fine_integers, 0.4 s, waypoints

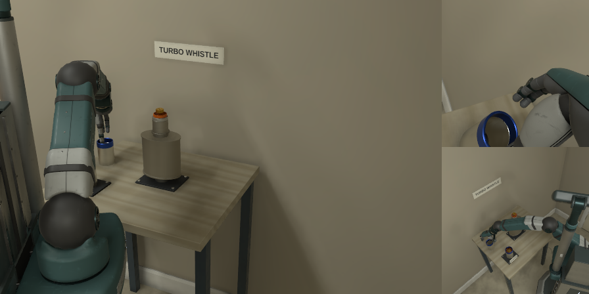R 45 721 872, 0 1 -100, 0 100 1, 81, tips 15 -1 124, 21 94 125, 4 96 125. Base. Camera 245 -767 1458, 14 91 -40, 99 -15 2
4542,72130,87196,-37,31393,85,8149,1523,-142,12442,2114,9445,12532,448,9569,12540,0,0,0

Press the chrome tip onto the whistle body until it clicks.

4539,72166,84381,-41,31399,91,6621,1531,654,12439,2112,8598,12524,450,8778,12539,-1,0,-2
